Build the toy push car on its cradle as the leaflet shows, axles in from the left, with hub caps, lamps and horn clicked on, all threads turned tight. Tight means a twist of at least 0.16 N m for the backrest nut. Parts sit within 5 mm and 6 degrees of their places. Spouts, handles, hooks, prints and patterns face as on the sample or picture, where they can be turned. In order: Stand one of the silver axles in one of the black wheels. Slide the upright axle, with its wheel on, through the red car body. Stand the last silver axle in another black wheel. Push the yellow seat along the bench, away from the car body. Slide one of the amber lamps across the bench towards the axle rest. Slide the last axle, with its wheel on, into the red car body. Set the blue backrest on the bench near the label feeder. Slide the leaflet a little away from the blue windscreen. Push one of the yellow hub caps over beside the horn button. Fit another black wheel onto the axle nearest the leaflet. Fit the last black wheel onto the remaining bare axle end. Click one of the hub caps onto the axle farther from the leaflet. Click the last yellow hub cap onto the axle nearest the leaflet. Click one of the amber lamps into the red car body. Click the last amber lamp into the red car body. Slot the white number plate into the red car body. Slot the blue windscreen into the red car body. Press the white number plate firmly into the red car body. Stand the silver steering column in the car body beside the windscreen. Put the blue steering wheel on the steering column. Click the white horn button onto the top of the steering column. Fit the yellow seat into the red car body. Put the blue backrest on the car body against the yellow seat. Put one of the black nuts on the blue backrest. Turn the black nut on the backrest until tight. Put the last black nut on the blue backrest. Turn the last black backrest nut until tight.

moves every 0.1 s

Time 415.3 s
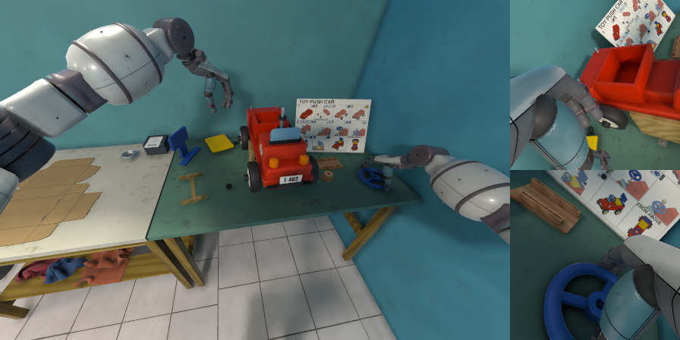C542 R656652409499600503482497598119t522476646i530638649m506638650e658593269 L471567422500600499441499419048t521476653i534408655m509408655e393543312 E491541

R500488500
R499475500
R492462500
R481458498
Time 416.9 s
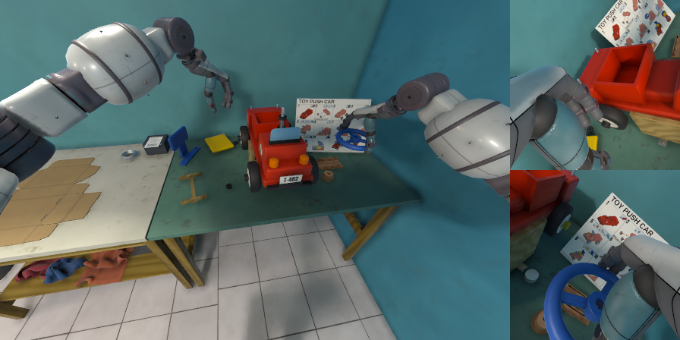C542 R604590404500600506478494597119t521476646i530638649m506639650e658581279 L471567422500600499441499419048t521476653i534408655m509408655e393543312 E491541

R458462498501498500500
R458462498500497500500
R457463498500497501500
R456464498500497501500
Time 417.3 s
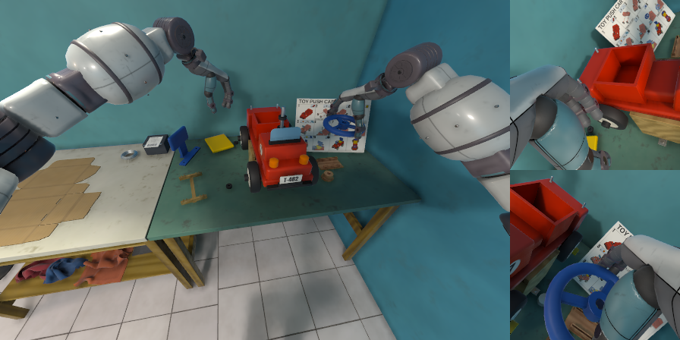C542 R586574403500600507474493596119t521476646i530638649m506639650e651580291 L471567422500600499441499419048t521476653i534408655m509408655e393543312 E491541

R455465499500497501500
R455466499500497501500
R453468500500497501500
R452470500499497501500t498510503i499486505e471489533
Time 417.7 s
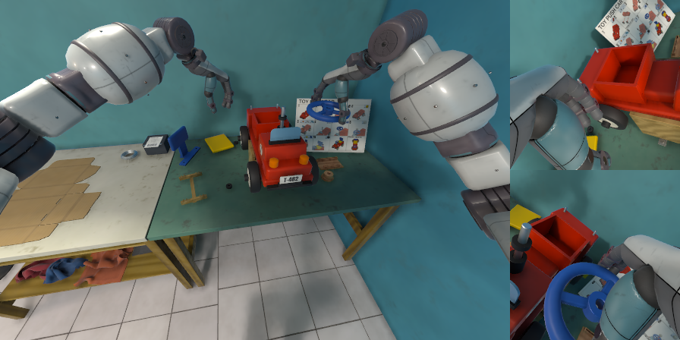C542 R567561402498600507470493595119t521476646i530638649m506639650e640578305 L471567422500600499441499419048t521476653i534408655m509408655e393543312 E491541

R450473501499496501500
R449477503499496501500
R447483504498495501500
R446487504498495501500
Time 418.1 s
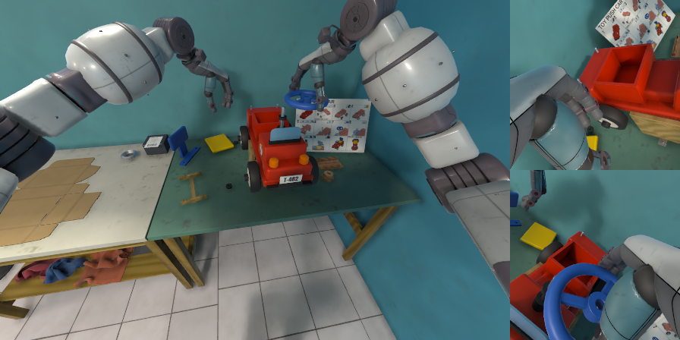C542 R545552403497600504464495593119t521476646i530638650m506638650e625573319 L471567422500600499441499419048t521476653i534408655m509408655e393543312 E491541

R447494503498495500500
R453499503499496499500
R471508502
R489513501500499500500
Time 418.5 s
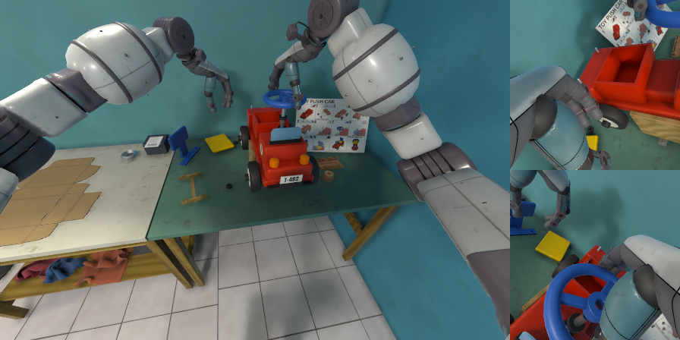C542 R529553404498600502460497592119t521476646i530638650m506638650e612572327 L471567422500600499441499419048t521476653i534408655m509408655e394543312 E491541

R500511500
hold
hold
R499500499
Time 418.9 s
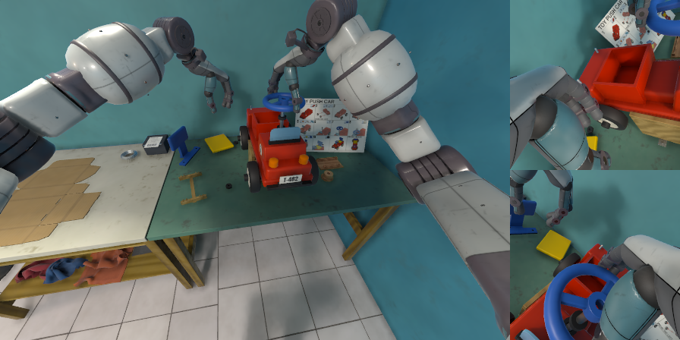C542 R529554404498600502459497591119t521476646i530638650m506638650e612574326 L471567422500600499441499419048t521476653i534408655m509408655e393543312 E491541

hold
R500501498
R501501497499500501500
R501502496
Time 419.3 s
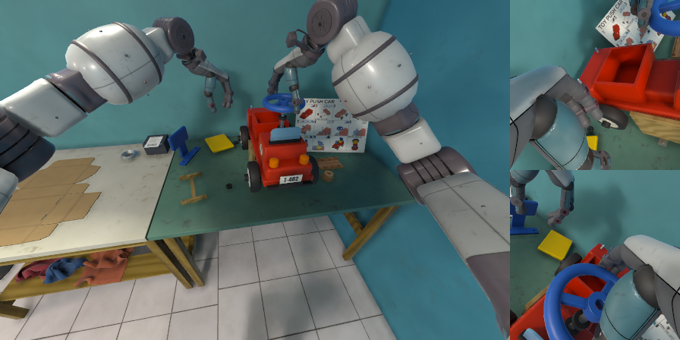C542 R529555403497600502459497591119t521476646i530638650m506638650e613574326 L471567422500600499441499419048t521476653i534408655m509408655e393543312 E491541

R501504498
R500505499
R499505500
R499505500
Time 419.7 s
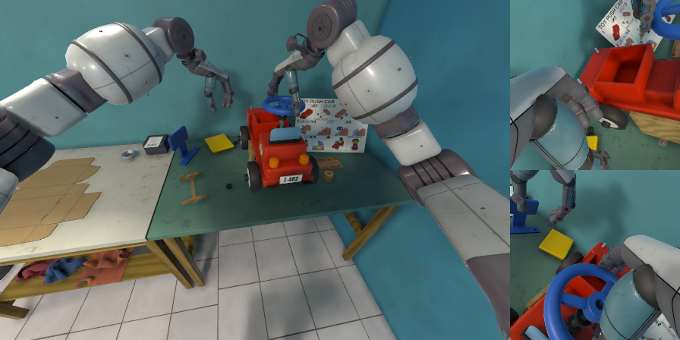C542 R529557403497600502459497591119t521476646i530638650m506638650e613575325 L471567422500600499441499419048t521476653i534408655m509408655e393543312 E491541

R500506500t500510503m501492502
R500505500
R500505499
R500505499
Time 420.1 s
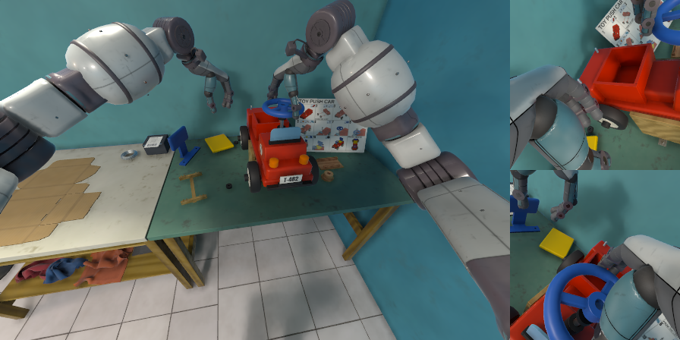C542 R529559403497600502459497591119t522475646i530638650m506638651e614577325 L471567422500600499441499419048t521476653i534408655m509408655e393543312 E491541

R500506500
R500506500
R500506500
R500505500
